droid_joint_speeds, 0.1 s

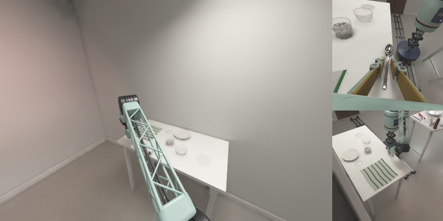R joints 32 68 64 -18 88 -19, 638 -509 938, -69 7 -72, 10 99 0, 24. Torso joints 243. Base. Camera 25 130 1709, 45 -80 -39, -87 -49 0

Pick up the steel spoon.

[0.03, -0.01, 0.02, 0.04, -0.04, -0.01, 1.00, 0.000, 0.000, 0.000, 0.00]
